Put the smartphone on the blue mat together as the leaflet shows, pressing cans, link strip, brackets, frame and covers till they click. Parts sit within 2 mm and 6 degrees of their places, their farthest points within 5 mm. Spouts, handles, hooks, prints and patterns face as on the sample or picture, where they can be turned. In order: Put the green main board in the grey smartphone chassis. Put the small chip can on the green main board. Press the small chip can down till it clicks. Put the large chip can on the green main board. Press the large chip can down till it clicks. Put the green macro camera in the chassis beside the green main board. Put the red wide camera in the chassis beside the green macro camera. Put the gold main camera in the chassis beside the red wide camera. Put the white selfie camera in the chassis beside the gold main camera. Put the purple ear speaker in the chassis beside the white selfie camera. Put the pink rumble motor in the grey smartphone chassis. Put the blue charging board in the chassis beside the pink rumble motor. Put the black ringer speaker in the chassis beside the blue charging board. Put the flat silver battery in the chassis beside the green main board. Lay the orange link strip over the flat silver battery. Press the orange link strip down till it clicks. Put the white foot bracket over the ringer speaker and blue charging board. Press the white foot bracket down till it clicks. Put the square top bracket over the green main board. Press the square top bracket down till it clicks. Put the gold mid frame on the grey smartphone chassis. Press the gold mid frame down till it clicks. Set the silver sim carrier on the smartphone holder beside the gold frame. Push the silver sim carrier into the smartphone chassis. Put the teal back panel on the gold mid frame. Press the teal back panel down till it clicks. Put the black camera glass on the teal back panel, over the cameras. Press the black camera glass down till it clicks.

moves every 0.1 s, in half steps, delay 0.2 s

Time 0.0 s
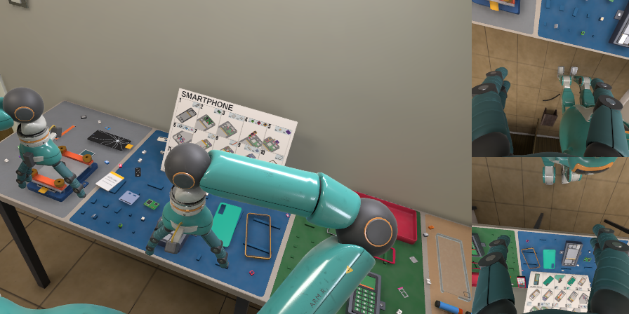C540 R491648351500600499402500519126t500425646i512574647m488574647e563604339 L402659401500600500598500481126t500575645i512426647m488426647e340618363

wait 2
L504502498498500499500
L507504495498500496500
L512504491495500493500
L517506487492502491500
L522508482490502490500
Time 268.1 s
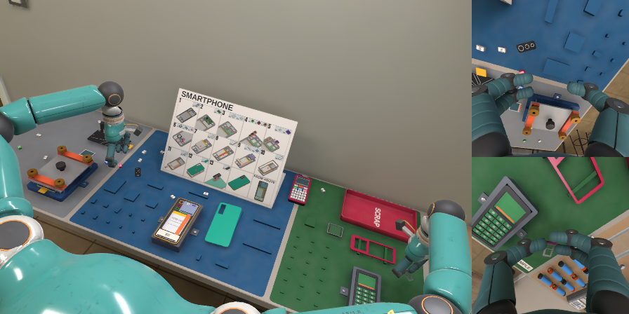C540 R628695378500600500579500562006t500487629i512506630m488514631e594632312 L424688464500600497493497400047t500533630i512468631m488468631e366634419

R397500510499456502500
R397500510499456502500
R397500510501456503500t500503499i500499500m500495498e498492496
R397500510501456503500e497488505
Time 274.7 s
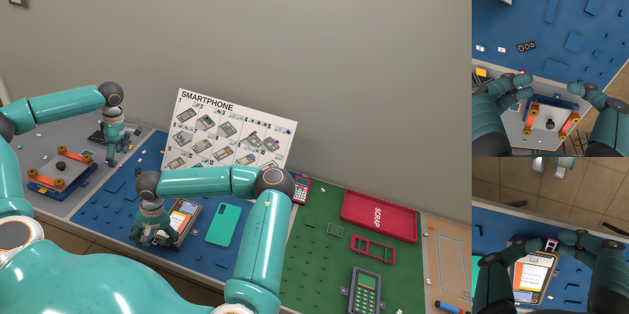C540 R464711399501600498400501504023t500479630i512519630m488519631e535635388 L424688464500600497493497400047t500533630i512468631m488468631e365634419

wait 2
R495500488500508500500
R490502478503516499500
R489502475503518499500
R492504474500520500500
R502504480500520500500
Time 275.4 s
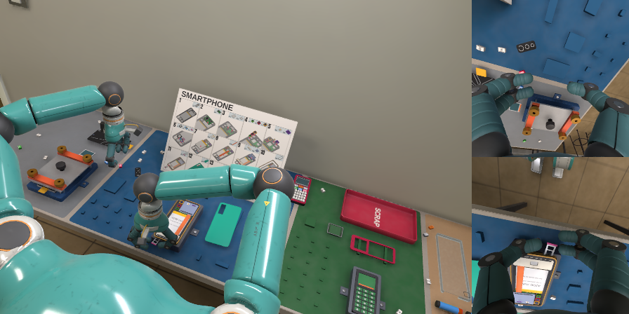C540 R463711396501600500401501512023t500479630i512519630m488519631e533634389 L424688464500600497493497400047t500533630i512468631m488468631e365634419

R513504485500520500500
R520502489500520500500
R521502491500518500500
R514500496500510500500e510488494
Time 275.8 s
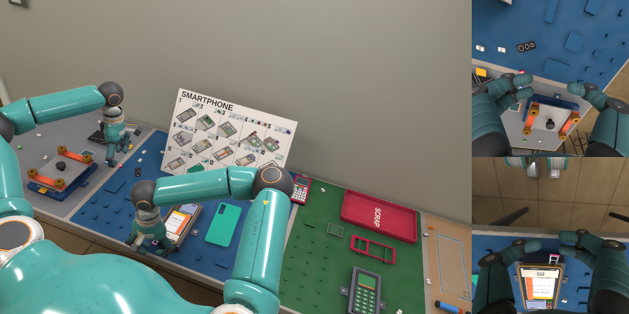C540 R464712392501600500404501527023t500479630i512519630m488519631e536634388 L424688464500600497493497400047t500533630i512468631m488468631e365634419

R507500504e502490497
R504500509e503502499
R504502509e504506500
R504498509
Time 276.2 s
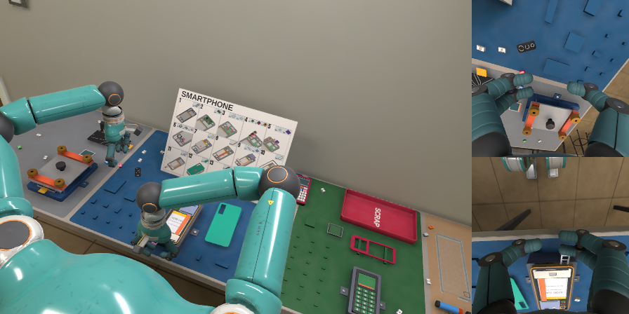C540 R467712392501600500406501533023t500479630i512519630m488519631e537633387 L424688464500600497493497400047t500533630i512468631m488468631e365634419

R502498508
hold
hold
R499498502
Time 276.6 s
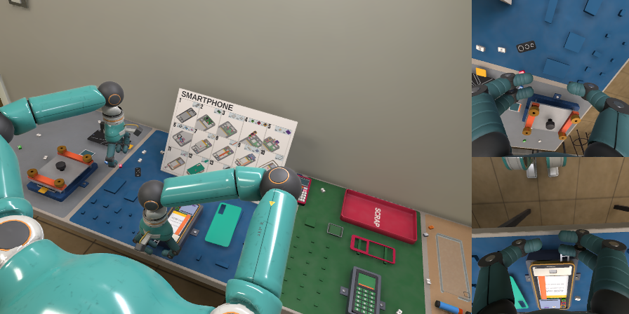C540 R467712393501600500406501533023t500479630i512519630m488519630e538633387 L424688464500600497493497400047t500533630i512468631m488468631e366634419

R500496500
R498494499
R498492496m500501501
R496494491
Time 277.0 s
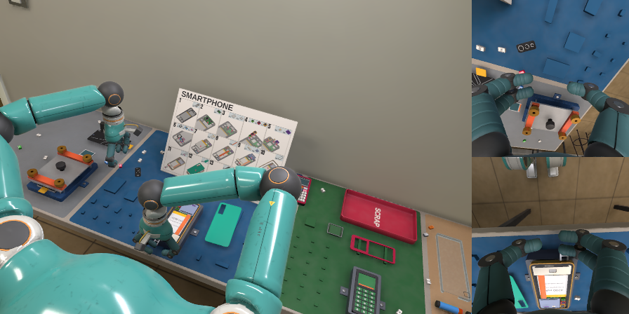C540 R467711393501600500406501533023t500479630i512519630m488519630e538632387 L424688464500600497493497400047t500533630i512468631m488468631e365634419

R496500486
R495504485
R495506485m500500499
R496506491
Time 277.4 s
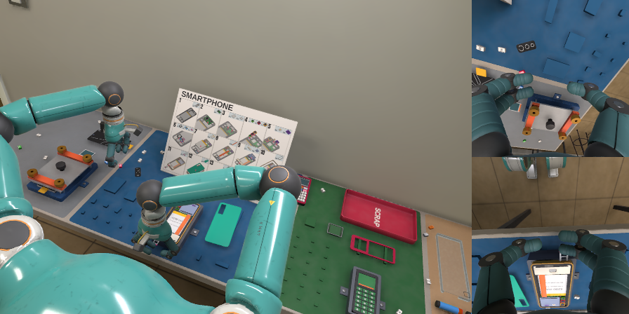C540 R466710391501600500406501533023t500479630i512519630m488520631e537632387 L424688464500600497493497400047t500533630i512468631m488468631e365634419

hold
hold
hold
R500504504
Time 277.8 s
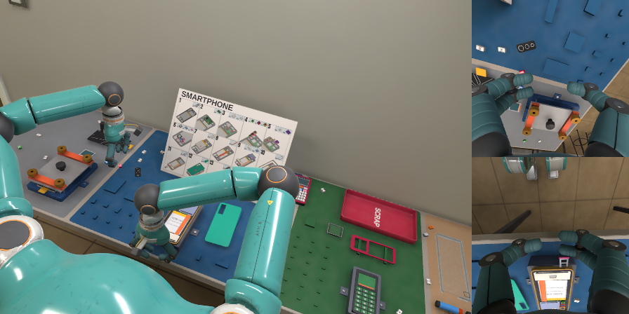C540 R466711389501600500406501533023t500479630i512519630m488520630e536632387 L424688464500600497493497400047t500533630i512468631m488468631e365634419

R499508506
R500506507
R502502508
R502502508
R502500508
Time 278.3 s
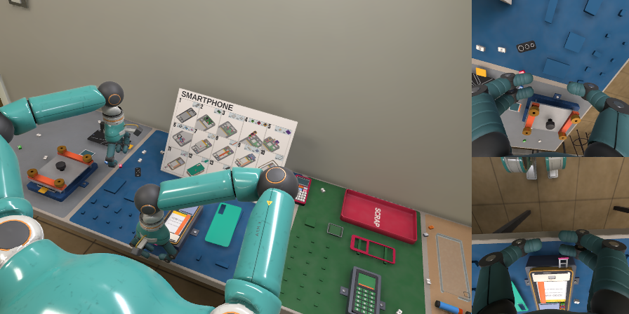C540 R466712391501600500406501533023t500479630i512519630m488520630e537633388 L424688464500600497493497400047t500533630i512468631m488468631e365634419

R504500509
R504500509
R502500508
R503500506
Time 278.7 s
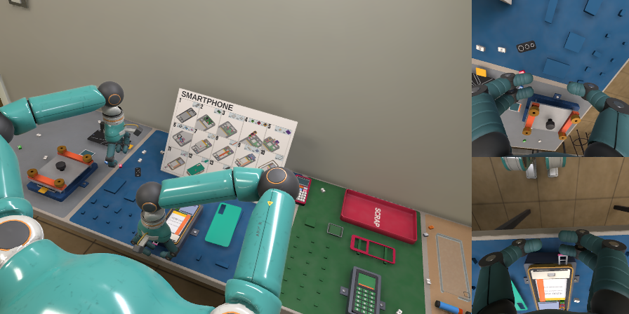C540 R466713393501600500406501533023t500479630i512519630m488520630e537634388 L424688464500600497493497400047t500533630i512468631m488468631e365634419

R501500505m500500501
hold
hold
R503500506
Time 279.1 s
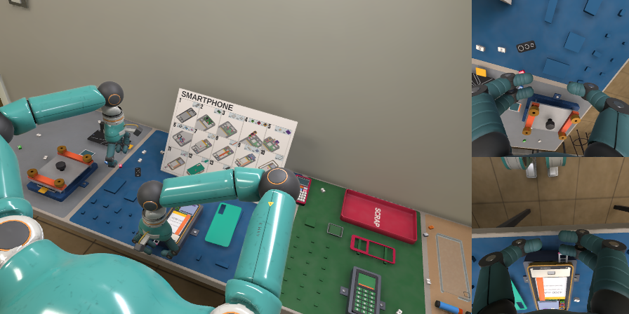C540 R467713393501600500405501533023t500479630i512519630m488520631e537634388 L424688464500600497493497400047t500533630i512468631m488468631e365634419

R506500510
R506500513
R505502515
R505502515
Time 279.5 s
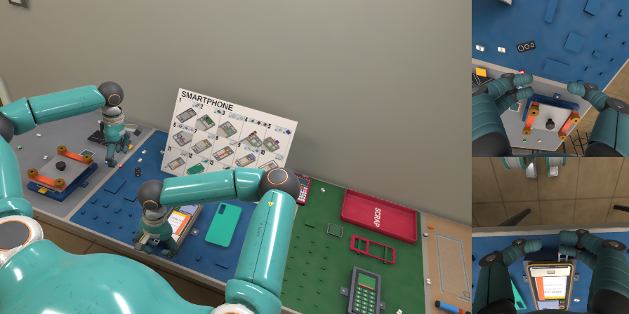C540 R467712395501600500405501533023t500479630i512519630m488520631e538634387 L424688464500600497493497400047t500533630i512468631m488468631e365634419

R505500515
R504500509
hold
hold
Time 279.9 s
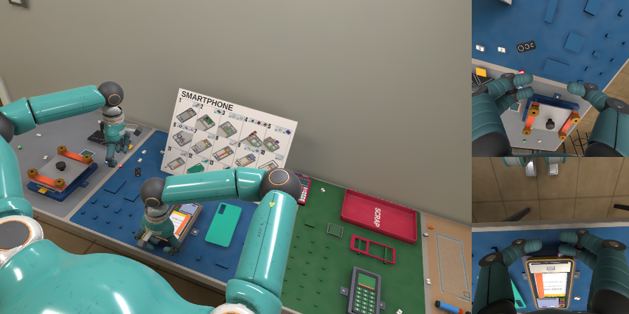C540 R468712397501600500405501533023t500479630i512519630m488519631e538634387 L424688464500600497493497400047t500533630i512468631m488468631e365634419

R499500497m500500499
R497500489
R496496486
R496492486
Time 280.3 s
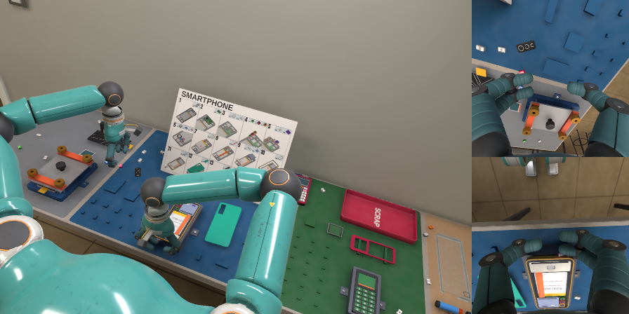C540 R468713396501600500406501533023t500479630i512519630m488519630e538634387 L424688464500600497493497400047t500533630i512468631m488468631e365634419

R499494490m500500501
hold
R500500500
hold
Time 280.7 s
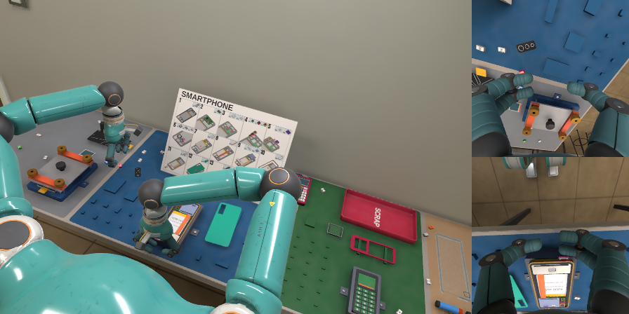C540 R467711394501600500406501533023t500479630i512519630m488520631e538634387 L424688464500600497493497400047t500533630i512468631m488468631e365634419

hold
R503500506
R505500515
R506500517e504492498
R505500515e501494498
R504500514
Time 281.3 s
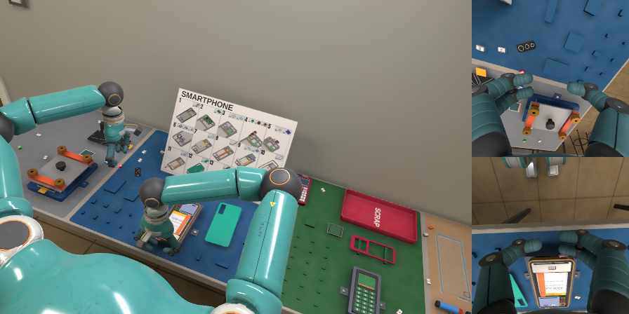C540 R468711396501600500406501533023t500479630i512519630m488519631e538633387 L424689464500600497493497400047t500533630i512468631m488468631e366634419

R505500515
R505500515m500501500
R506502513
R505502515
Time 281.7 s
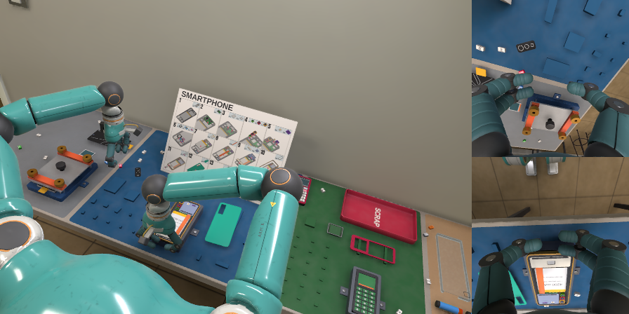C540 R469711398501600499405501532022t500479630i512519630m488519630e539633387 L424688464500600497493497400047t500533630i512468631m488468631e365634419

hold
hold
R499500497m500502501
R494500483
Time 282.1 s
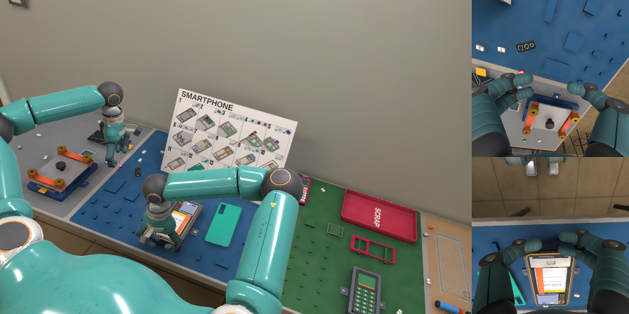C540 R469711398501600499405501532022t500479630i512519630m488519630e539634387 L424688464500600497493497400047t500533630i512468631m488468631e365634419

R485498478500502500500
R479494484m500500501
R476488493m500499500
R476484502
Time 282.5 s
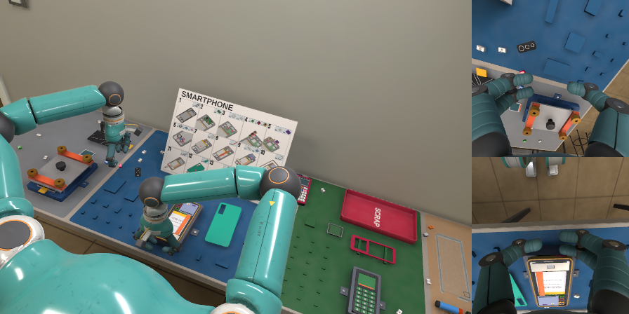C540 R466711394501600500406501533023t500479630i512519630m488520631e537633388 L424688464500600497493497400047t500533630i512468631m488468631e366634419

R485488503
R495496501
hold
hold
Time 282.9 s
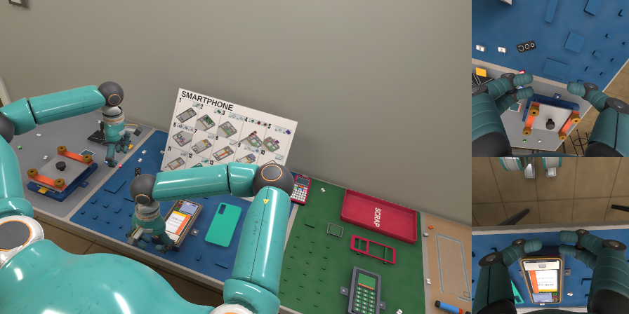C540 R462708395501600500406501533023t500479630i512519630m488520631e533632388 L424688464500600497493497400047t500533630i512468631m488468631e366634419

hold
Rt500494506i500507506m500506506
Rt500477515i500523515m500523515
Rt500462517i500542517m500542517
Rt500458510i500546509m500546509
Rt500468502
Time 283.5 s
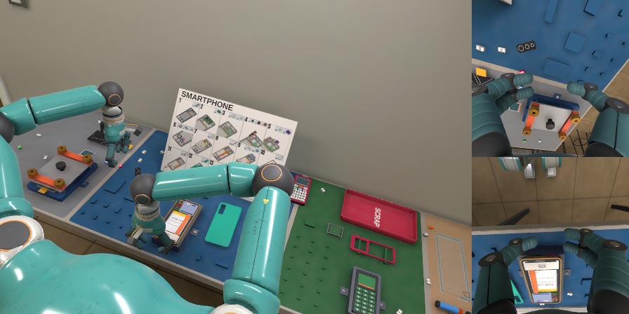C540 R462708395501600500406501533065t500459644i512541646m488541646e533632388 L424688464500600497493497400047t500533630i512468631m488468631e366634419

Rt500481498i500516498m500516498
hold
hold
R500486500t500504500i500496500m500496500
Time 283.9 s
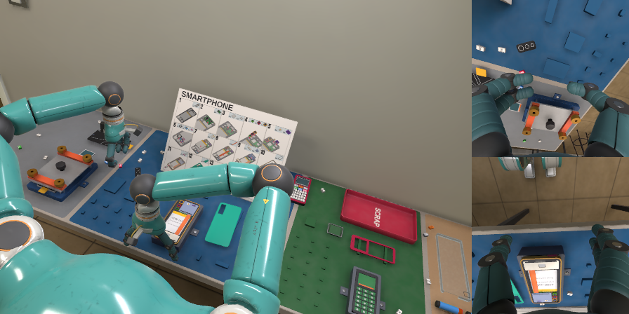C540 R462708395501600500406501533126t500426646i512574647m488574647e533632388 L424688464500600497493497400047t500533630i512468631m488468631e365634419

R503468502t500512500i500488500m500488500
R521452512
R541448526500498500500t500509499i500490499m500491499e540468479
R562464540t500507499i500490499m500490499
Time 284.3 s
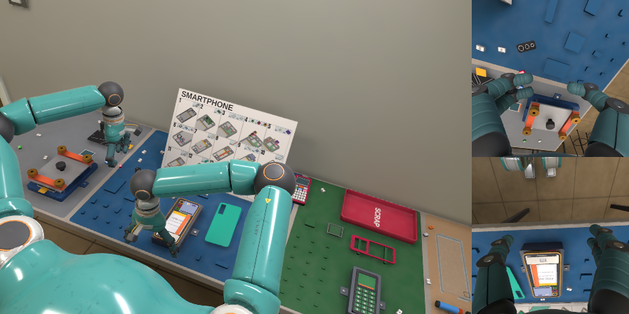C540 R465701397501600500406501533109t500436646i512563647m488563647e536629387 L424688464500600497493497400047t500533630i512468631m488468631e365634419

R578484549500496500500t500506500i500489500m500490500
R585498553500496500500t500506500i500488500m500489500
R584498555500496500500t500506500i500494500m500489500
R583500552t500507500i500495500m500496500
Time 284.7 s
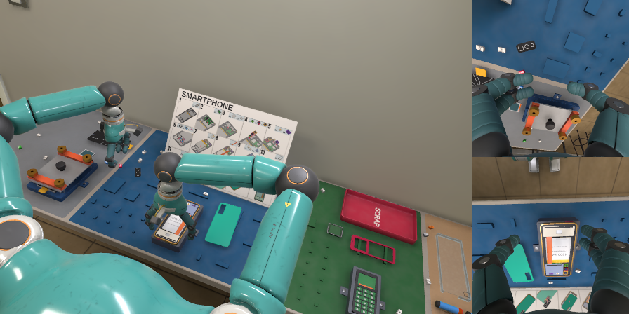C540 R482697407500600500405500531089t500444646i512550647m488551647e549628381 L424689464500600497493497400047t500533630i512468631m488468631e366634419

R583500552500498500500t500508500i500496500m500496500e544506475
R585500553503496499500t500501500i500499500m500499500
R583500552503496499500t500500501i500496500m500495500
R578514549t500501500i500498500m500498500
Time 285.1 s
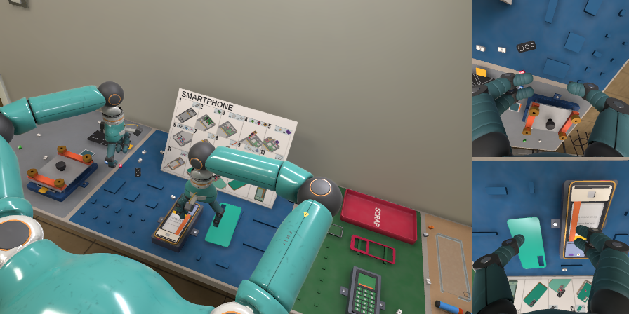C540 R499697418500600500404500528079t500450646i512546647m488546647e559630376 L424689464500600497493497400047t500533630i512468631m488468631e365634419

R567526543500498500500t500505500
R540532527t500503499i500498500m500499500
R513532510t500505500i500495500m500496500
R500520500t500500499i500499500m500499500
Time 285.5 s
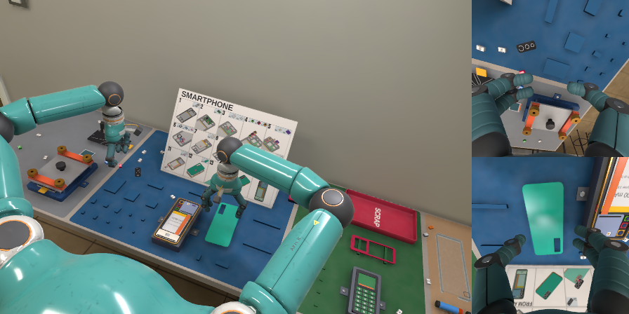C540 R512702426500600500404500527074t500453646i512544647m488544647e564635374 L424688464500600497493497400047t500533630i512468631m488468631e365634419

Rt500501500i500501500m500501500
hold
Ri500502500
R500500500
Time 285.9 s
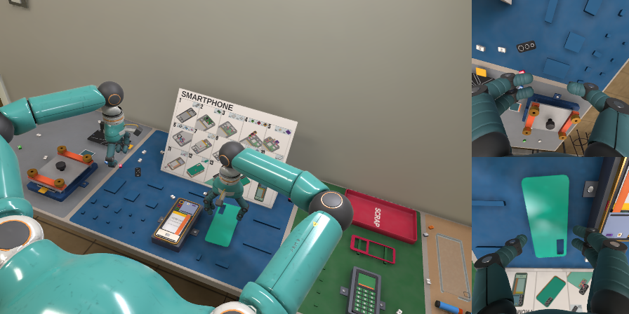C540 R513704426500600500404500527072t500454646i512543647m488544647e564636374 L424688464500600497493497400047t500533630i512468631m488468631e365634419

R499510497500498500500
R500520493e500500500
R500528493500498500500e503506499
R500530496e501514503
R501528498
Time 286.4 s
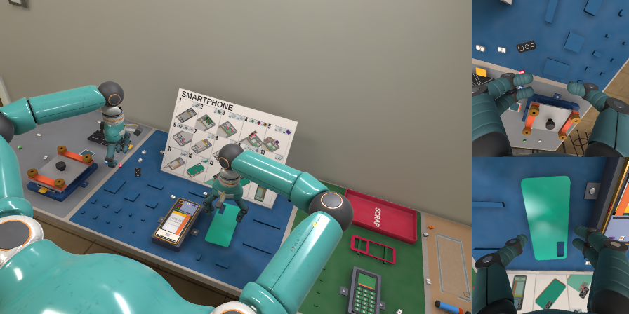C540 R513707425500600500403500526073t500454646i512544647m488544647e565637374 L424688464500600497493497400047t500533630i512468631m488468631e366634419

R500516500
hold
hold
hold
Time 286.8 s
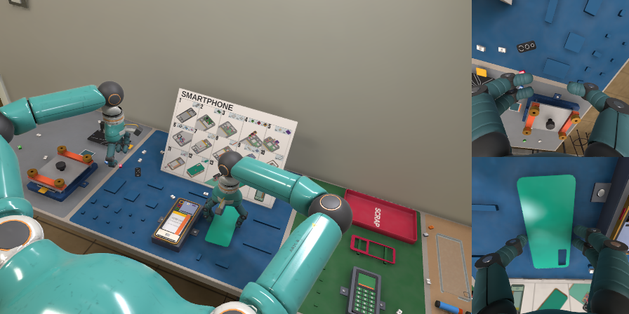C540 R513712425500600500403500525073t500454646i512544647m488544647e565639374 L424688464500600497493497400047t500533630i512468631m488468631e365634419

Rt500505500i500495500m500495500
hold
Rt500505500i500495500m500495500
Rt500505500i500495500m500495500
Rt500505500i500495500m500495500
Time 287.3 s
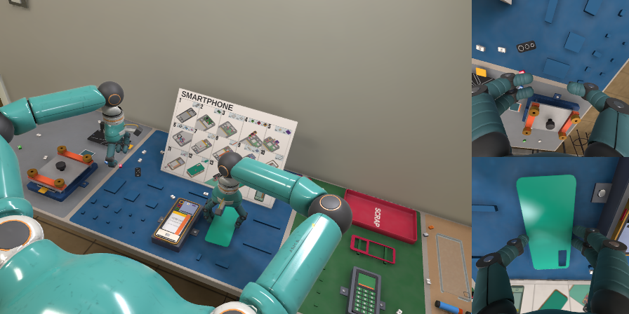C540 R513712425500600500403500525065t500458646i512540647m488540647e565639374 L424688464500600497493497400047t500533630i512468631m488468631e365634419

Rt500505500i500495500m500495500
Rt500505500i500495500m500495500
Rt500501500i500501500m500495500
Rm500495500
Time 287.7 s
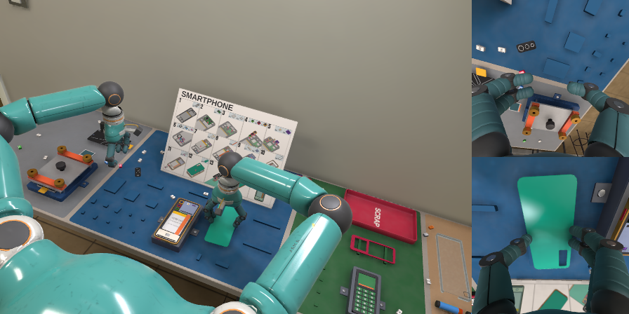C540 R513712425500600500403500525056t500462646i512536647m488536647e565639374 L424688464500600497493497400047t500533630i512468631m488468631e365634419

Rt500502500i500499500m500498500
Rt500506499i500495499m500496499
Rt500507499i500494500m500496499
R500500500
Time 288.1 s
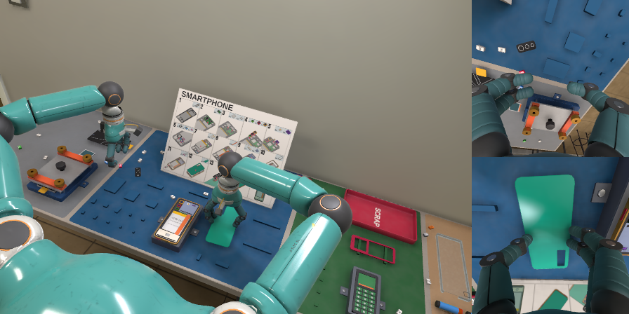C540 R513712425500600500403500525054t500463646i512535646m488534647e565639374 L424688464500600497493497400047t500533630i512468631m488468631e365634419

R500496500i500496500
R500490500
R500484500i500496499
R500482500
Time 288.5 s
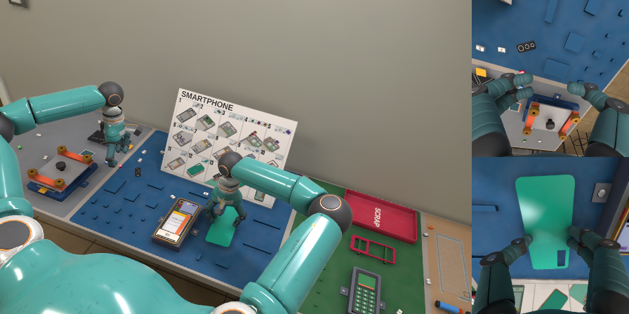C540 R513711425500600500403500525054t500463646i512534647m488534647e565639374 L424688464500600497493497400047t500533630i512468631m488468631e365634419

R500480500
R500486500
R500494500
hold
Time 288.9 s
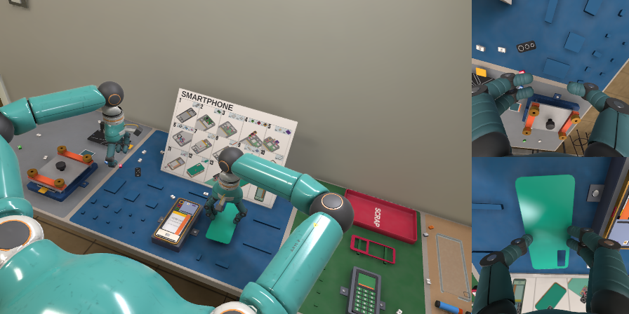C540 R513707425500600500403500525054t500463646i512534647m488534647e565637374 L424688464500600497493497400047t500533630i512468631m488468631e365634419

hold
R500482500
R494464499
R466454487500502500500
R434456474500506500500e473468515
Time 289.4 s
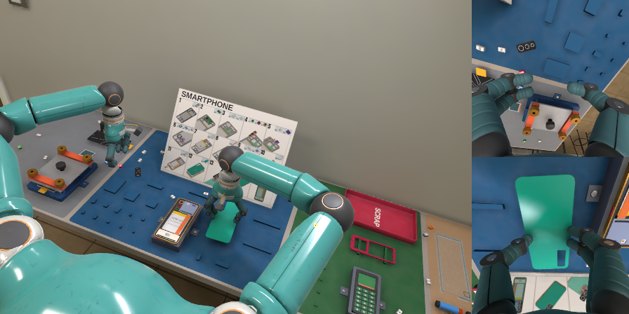C540 R512705425500600500403500525054t500463646i512534647m488534647e565635374 L424688464500600497493497400047t500533630i512468631m488468631e365634419

R413474466501510498500e458472522
R412498465500512500500e454488529
R437518473e466502522
R466520487
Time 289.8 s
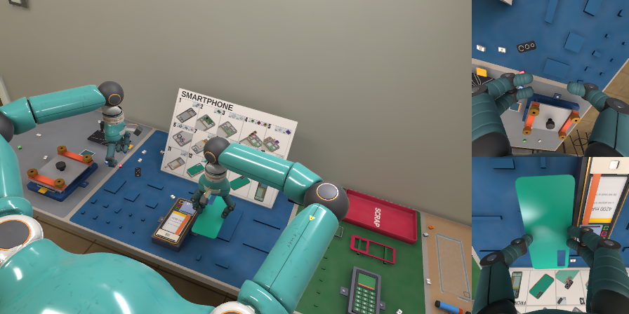C540 R498698419501600501405500531054t500463646i512534647m488534647e557631378 L424689464500600497493497400047t500533630i512468631m488468631e366634419

R487518495500502500500
hold
hold
hold
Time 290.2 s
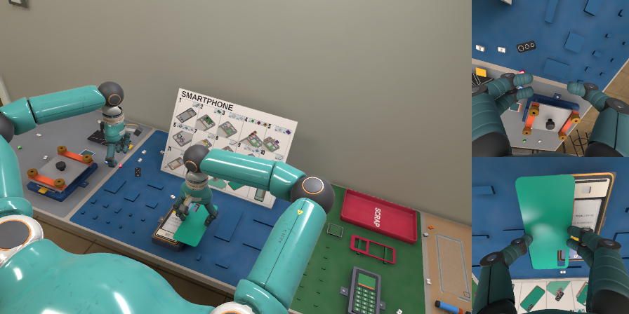C540 R491701417501600501406500533054t500463646i512534647m488534647e554631380 L424688464500600497493497400047t500533630i512468631m488468631e366634419

R488502505499500502500
R474504508
R455508514499498502500
R441512519
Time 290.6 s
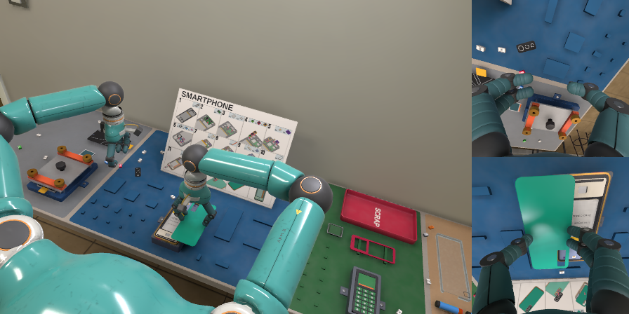C540 R488702417500600500406500534054t500463646i512534647m488534647e552632381 L424688464500600497493497400047t500533630i512468631m488468631e366634419

R447510516
R466506511
R485502505499500502500
hold
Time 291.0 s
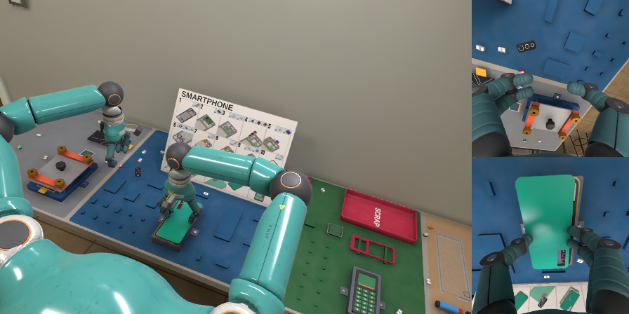C540 R478704421500600500405500533054t500463646i512534647m488534647e542634386 L424688464500600497493497400047t500533630i512468631m488468631e366634419

R500500500500500500500
hold
hold
R500502500
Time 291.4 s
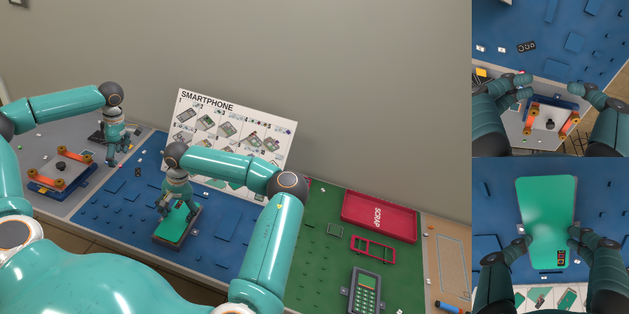C540 R477704421499600499405499533054t500463646i512534647m488534647e542635386 L424688464500600497493497400047t500533630i512468631m488468631e366634419

R500504500
hold
R500504500
hold
hold
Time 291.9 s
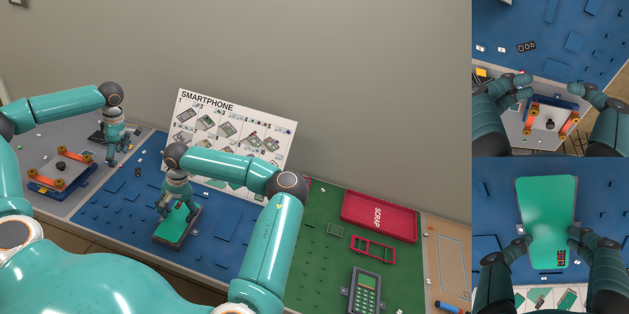C540 R477704421499600500405499533054t500463646i512534647m488534647e542635386 L424688464500600497493497400047t500533630i512468631m488468631e366634419

hold
R499500497501502498500
hold
R500500500
